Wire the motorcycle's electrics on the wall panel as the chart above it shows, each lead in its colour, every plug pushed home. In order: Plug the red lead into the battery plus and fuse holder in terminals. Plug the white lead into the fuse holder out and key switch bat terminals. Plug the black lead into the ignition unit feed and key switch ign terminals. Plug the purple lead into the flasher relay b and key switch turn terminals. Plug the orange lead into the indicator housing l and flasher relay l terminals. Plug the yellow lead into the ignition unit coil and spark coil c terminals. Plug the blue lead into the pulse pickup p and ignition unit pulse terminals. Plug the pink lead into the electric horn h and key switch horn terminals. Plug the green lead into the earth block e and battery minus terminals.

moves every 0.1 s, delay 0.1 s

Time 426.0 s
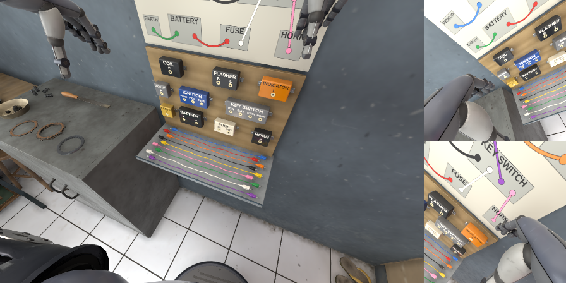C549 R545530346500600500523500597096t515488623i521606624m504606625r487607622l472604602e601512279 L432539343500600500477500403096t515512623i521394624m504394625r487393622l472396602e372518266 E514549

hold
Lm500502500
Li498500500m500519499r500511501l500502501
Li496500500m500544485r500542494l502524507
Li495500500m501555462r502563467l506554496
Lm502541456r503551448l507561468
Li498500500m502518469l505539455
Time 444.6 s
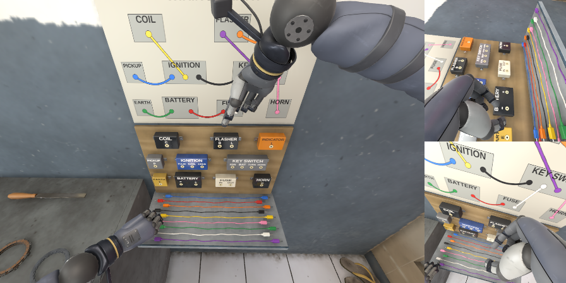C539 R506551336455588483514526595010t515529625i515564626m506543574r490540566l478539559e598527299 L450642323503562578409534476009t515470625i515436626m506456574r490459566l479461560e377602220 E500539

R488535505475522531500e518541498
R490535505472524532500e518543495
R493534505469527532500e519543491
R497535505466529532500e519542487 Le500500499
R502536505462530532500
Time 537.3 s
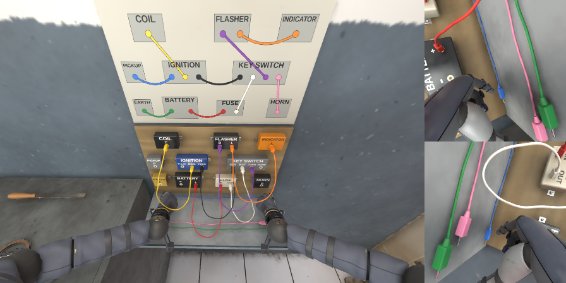C539 R565672357566555551433511574061t515495625i515598626m507543574r490540566l478539559e607607269 L443672359435556552432488428061t515505624i515402625m506457574r490459566l479461559e396606275 E500539

hold
R500499500
hold
hold
R501503503 L500503503
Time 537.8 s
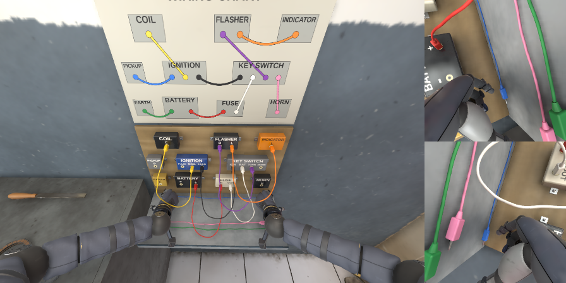C539 R565672360567554551434511574061t515495625i515598626m507543574r490540566l478539559e605608272 L443672361434555552433488427061t515505624i515402625m506457574r490459566l479461559e398607278 E500539

R501506508 L500506507
R501509511 L501509510
R500512511 L501512510
R500512507 L501512507
R500510503 L500510503
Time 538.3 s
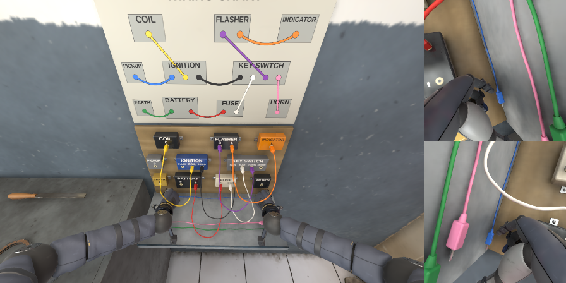C539 R565676364567554551434512574061t515495625i515598626m507543574r490540566l478539559e602609273 L443677365434555551433488427061t515505624i515402625m506457574r490459566l479461559e402608279 E500539

R500507500 L500506500
hold
L499501499
hold
hold
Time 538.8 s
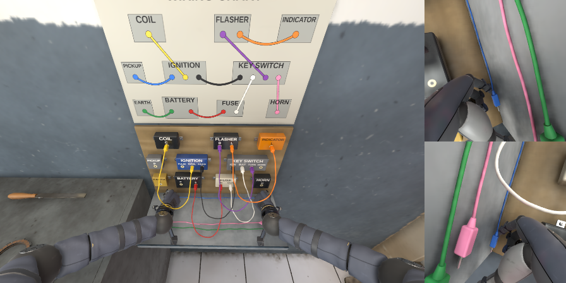C539 R565679365567554551434511574061t515495625i515598626m507543574r490540566l478539559e600611273 L443679365435555552433488427061t515505624i515402625m506457574r490459566l479461559e403609279 E500539

hold
R499499492t500505500i500496500 L500500493t500494500i500507500
R499499484t500512500i500489500 L501500485t500487500i500514500
R498500476e509499490 L502499477t500488500i500513500
R498500473t500510500i500490500e510499489 L502498473t500488500i500513500
R498497475t500510500i500490500e510499489 L501497475t500488500i500513500
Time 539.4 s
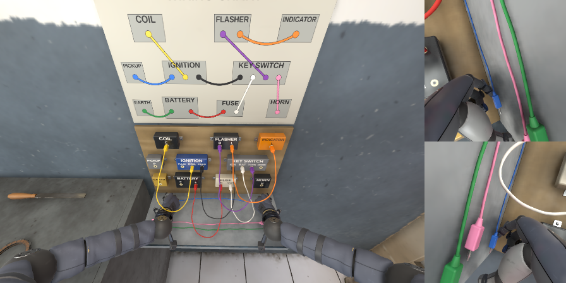C539 R565679359567555551434511574046t515505625i515589626m507543574r490540566l478539559e602611270 L443679360435555552433488427044t515494624i515414625m506457574r490459566l479461559e401610276 E500539

R499493480500501500500t500510500i500490500 L501493481t500489500i500513500
R499487490500502501500t500509500i500490500 L501488491500498499500t500490500i500512500e494496499
R499485499500505502500t500509500i500487500 L502485499500495498500t500491500i500510500e499496503
R498489504500510505500t500509500i500487500 L502489504500490495500t500491500i500504500e505501504
R496495505500514508500t500510500i500493500 L503495504500486492500t500495500i500502500e511506504
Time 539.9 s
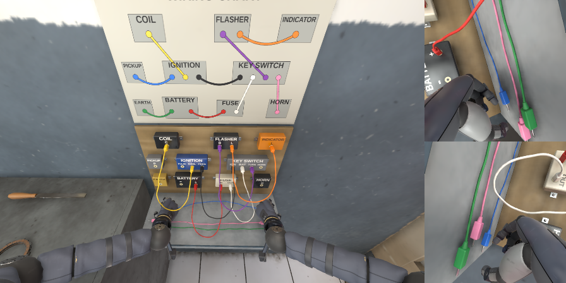C539 R564674351567556549437510577025t515518625i515574626m507543574r490540566l478539559e606609267 L444674352434556550435490425019t515479624i515432625m507457574r490459566l479461559e397609273 E500539

R496497504501516509500t500502499i500494499 L504497504501484491500t500494498i501509498r500500499
R497497504501517509500t501512497i502486496m500500498r500500498l501500499 L504497504501483491500t500498500i500503500r500501500
R497497503501517509500t500502499i500496499m500501500r500500501l501500500 L504497504500483491500t501493499i501506499
R496497504500516509500t500510498i501492498m500500499r500500499l500500499 L503497504500483491500t501484496i502513496m500500497r500500498l500500498
R496497504500516508500t499498502i499507502m499500501r500500501l500500501 L504497504501484491500t500499500i500501500m500499500r499500500l500500501
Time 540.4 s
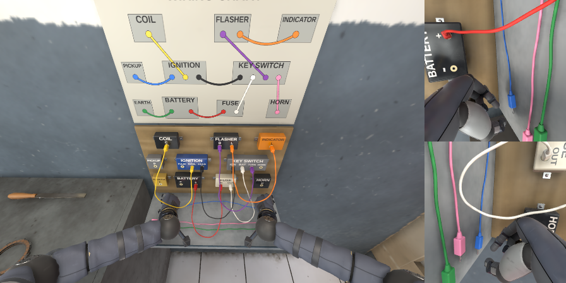C539 R562672352569566530460501592004t516531623i516557624m507543573r490540565l479539559e600614269 L445672353432567531458499409008t515471624i516438625m507457574r490460566l479461559e404613275 E500539

R496497505501516508500t500502500i500499500l500501500 L504497504501484492500t499505502i499494502r500500501l500500501
R495497505501514508500t500496501i499507501m500500501l500500501 L504497505500486493500t499509503
R496497504501511506500 L504497504500489494500
R498497503500506503500t500498501 Lt500501500
R499499501500502501500 L501499501500498499500
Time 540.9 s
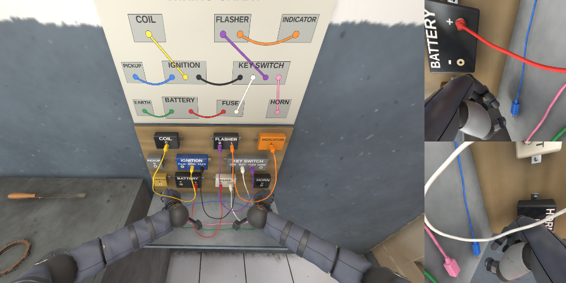C539 R560671354564576513485496599008t515530624i515562625m506543574r490540566l479539560e592617271 L448671355437576514483504401009t515470625i515437626m507456574r490460566l479461560e411616276 E500539

hold
L500499500
L500500499
R500502500 L501502497502499500500
R500505500 L503504495504498500500
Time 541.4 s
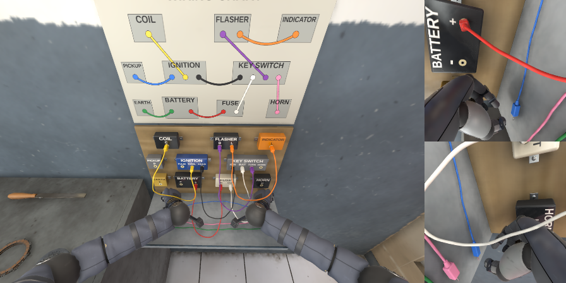C539 R560671354564576511487496599009t515530625i515564625m507543574r490540566l478539560e591618272 L448671355437577513485504401009t515470624i515437626m507456574r490460566l479461560e412616277 E500539

R500508500 L504508496505497499500
R500511501e497500502 L503511499504497499500e506503500
R500514503 L502514501
R500515503 L500515504
R500513501 L500513503
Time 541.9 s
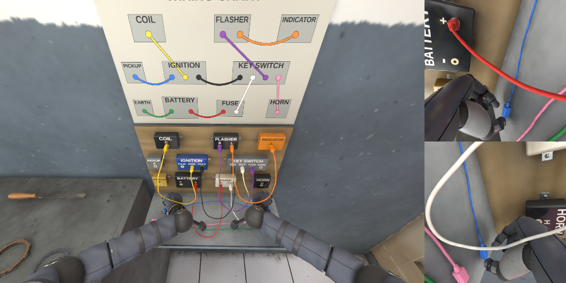C539 R560677355564576511487496599009t515530625i515564625m507543574r490540566l478539560e590618272 L449677354437577515489510401009t515470624i515437626m507456574r490460566l479461560e414618276 E500539

R500509500 L500509501
R499504500
L499503500
Lt502501500
Rt501499500 L499502500
hold
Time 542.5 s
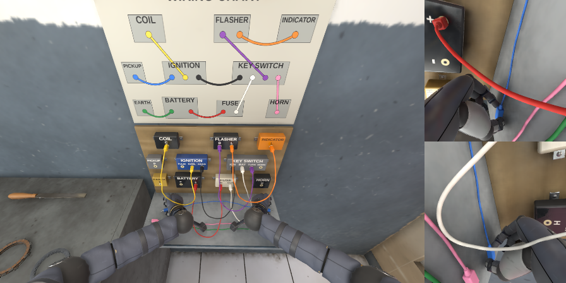C539 R559680355564576511487496599009t514530624i515564625m507543574r490540566l478539560e588619272 L449680355437577515489510401009t513470624i515437626m507456574r490460566l479461560e416619276 E500539

Rt501506500i500497501 Lt503496501i501506500
Rt501505500 Lt502496501
Rt501506500i500496500 Lt502495500i500506500
Rt501505500i501493500 Lt502493500i500506500
Rt501505500 Lt503494499i501505499
Rt502504499i501496499 Lt504489497i502510496m500501498r500499498l500500498
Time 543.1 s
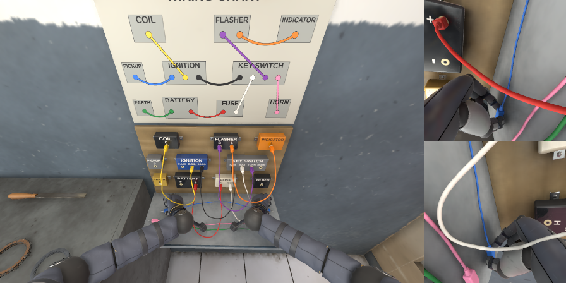C539 R559680355564576511487496599003t514534625i515561626m507543574r490540566l478539560e588619272 L449680355437577515489510401004t512467625i516442626m507456574r490460566l479461560e416619276 E500539

Rt502509496i501492496m500500498r500500498l501500498 Lt504485495i502514494m500500497r500500497l501500497
Rt503512495i502489495m500500497r500500497 Lt504484494i502514494m500500497
Rt502508498i501494498m500500497l501500497 Lt505483495m500500497r500500497l501499497
Rt502507499i501496499m500500497r500500497l501500497 Lm500500497r500500497
Rm500500497r500500497 Lm500500497l500500498
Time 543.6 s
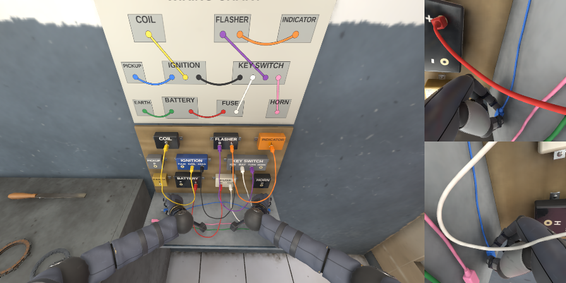C539 R559680355564576511487496599000t514535624i516558625m507544572r490540563l479539558e588619272 L449680355437577515489510401001t512466624i516444625m507456570r491460563l479460557e416619276 E500539

Rt502506498m500500497r500500497l500500498 Li502514495m500500497r500500497l500500498
Rm500500497r500501497l500501498
R500499500 L499500500m500500497r500500497l500499498
R500496500m500500497l500501499 L500496500
R500491497 L500491497500501500500t505485495i502513495m500500497r499499498l500499498
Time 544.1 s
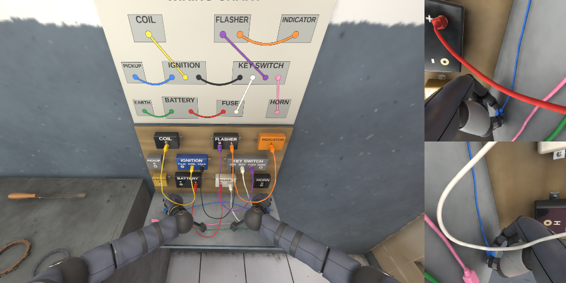C539 R559680355564576511487496599001t514535624i516559625m507544567r491541559l479540554e588619272 L449680355437577515489510401001t512465625i516444625m507456566r491460559l479460553e416619276 E500539

R499485489500498500500r499501499l500501499 L501485489500502500500t504489497i501509497
R498484477500496500500 L501484478501504500500t504492498i501506498m500499499
R499489463501492501500i500494498m500501500 L500488465502508499500t504491498r500498500
R499494452501489501500t502508498i501493498m500501499r500501499e533493471 L500494454502511498500t503490497i501509497e466496475
R499497446501487501500t502510497i501492497l500500499e535489469 L500497447501513498500t503488496i502511496r500498499
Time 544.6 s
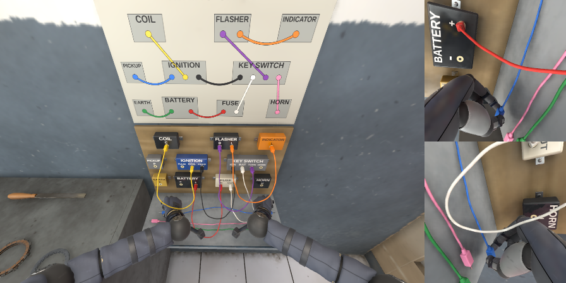C539 R559674346562577516481495598001t514535624i516559625m507544565r490542558l478541553e596618266 L450674346439577520483512402002t514466625i516443626m507455564r490459557l478459552e408618270 E500539

R497498445501486501500t502511497i501490497m500500498r500501498e531488469 L499498447501514498500t502487496i502512496m500500499
R491498449501486501500t502512496i501489496l500500499e526489471 L498497451502515498500t502485495i502513495
R484494457501485502500t502514495i502488496e518491479 L497494457502516497500t502484495i502515495
R473489468501484502500l500501499e509495488 L495490468502516497500t503484495
R464485480501484501500e500500497 L494486480502516498500
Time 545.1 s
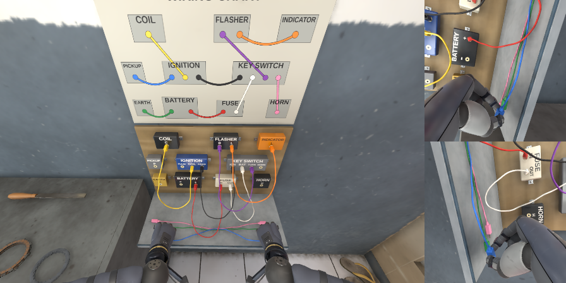C539 R555671320554578533456492590000t514536624i516558625m507545563r490543556l478541552e611612252 L450671321450578538458516411001t513466624i516444626m507455563r490457556l478459551e390612256 E500539

R457481491501485501500t503512496m500501499e492506506 L494481491502516498500
R453478498501486501500t503511496i502490496e486509513 L494478498502515497500i503514494l500499499
R451477501501486502500t502507498i501494498e482510517 L494477502502514497500t503486496i502512495
R451476503501486502500t501505499i500495499m500499501 L494477502502514498500t503491497i501508497
R451476503501486501500i500495499m500499502r500500501l501499501 L493476502502514498500t503492498i500506498m500500501l500501501
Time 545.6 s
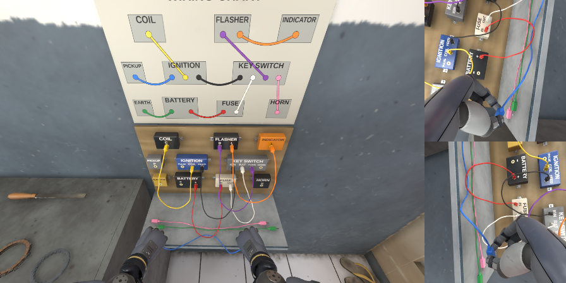C539 R532661315541578548434489574001t514536624i516559625m507546562r490543556l478542551e606615255 L447661316467578553436522427001t513466625i517444626m507455563r490457556l478458551e376598251 E500539

R451475503501486501500t502506498 L493475503502514497500r500500501
R452475505501486502500e475506525 L494476505502514497500
R452475508501486502500e475502529 L494476508502515498500m500501501r500501501l501500501
R453476512501486502500e474499531 L494475512502515498500i501507498
R454475515501485502500i501494498m500500501r500500501l500500501 L494475515501515497500t502490497i501508497
